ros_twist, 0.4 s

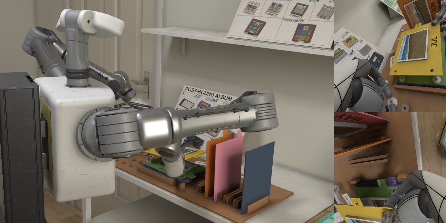R 466 194 109, 50 86 -10, 3 -13 -99, 0, tips 18 44 133, 25 56 135, 5 57 135, -12 54 131. L 439 474 138, 0 0 -100, -88 48 0, 4, tips 17 -36 123, 18 -66 124, 7 -47 73, -11 -45 64. Base. Camera -233 -1168 697, 41 87 -26, 91 -42 3

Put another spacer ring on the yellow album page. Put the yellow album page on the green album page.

right_twist: {linear: {x: -0.002, y: -0.003, z: -0.012}, angular: {x: 0.02, y: -0.01, z: 0.00}}
right_gripper: {position: 0.000}
right_thumb: {thumb_x: 0.000, thumb_y: 0.000, thumb_z: 0.000}
right_index: {index_x: 0.000, index_y: 0.000, index_z: 0.000}
right_middle: {middle_x: 0.000, middle_y: 0.000, middle_z: 0.000}
right_ring: {ring_x: 0.000, ring_y: 0.000, ring_z: 0.000}
left_twist: {linear: {x: 0.000, y: 0.000, z: 0.000}, angular: {x: 0.00, y: 0.00, z: 0.00}}
left_gripper: {position: 0.000}
left_thumb: {thumb_x: 0.000, thumb_y: 0.000, thumb_z: 0.000}
left_index: {index_x: 0.000, index_y: 0.000, index_z: 0.000}
left_middle: {middle_x: 0.000, middle_y: 0.000, middle_z: 0.000}
left_ring: {ring_x: 0.000, ring_y: 0.000, ring_z: 0.000}
cmd_vel: {linear: {x: 0.000, y: 0.000}, angular: {z: 0.000}}
